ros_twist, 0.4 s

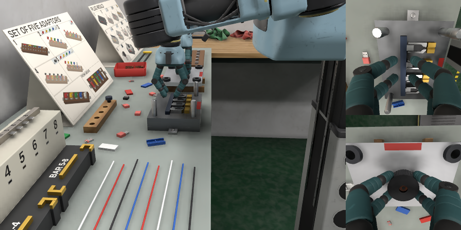R 322 -381 68, -1 1 -100, 2 100 1, 31, tips 19 -23 130, 19 24 131, -19 24 130, -19 -24 130. L 341 -119 73, 0 0 -100, -100 1 0, 20, tips 19 19 131, 19 -17 130, -19 -17 131, -19 17 131. Base. Camera 239 819 392, 10 -92 -39, -100 -10 -2

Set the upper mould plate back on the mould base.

right_twist: {linear: {x: -0.001, y: 0.002, z: 0.026}, angular: {x: 0.00, y: 0.00, z: 0.00}}
right_gripper: {position: 0.016}
right_thumb: {thumb_x: 0.000, thumb_y: 0.000, thumb_z: 0.000}
right_index: {index_x: 0.000, index_y: 0.000, index_z: 0.000}
right_middle: {middle_x: 0.000, middle_y: 0.000, middle_z: 0.000}
right_ring: {ring_x: 0.000, ring_y: 0.000, ring_z: 0.000}
left_twist: {linear: {x: 0.034, y: 0.054, z: 0.113}, angular: {x: -0.01, y: 0.00, z: -0.30}}
left_gripper: {position: 0.053}
left_thumb: {thumb_x: 0.000, thumb_y: 0.033, thumb_z: -0.003}
left_index: {index_x: 0.000, index_y: -0.031, index_z: -0.003}
left_middle: {middle_x: 0.000, middle_y: -0.031, middle_z: -0.002}
left_ring: {ring_x: 0.000, ring_y: 0.034, ring_z: -0.003}
cmd_vel: {linear: {x: 0.000, y: 0.000}, angular: {z: 0.000}}
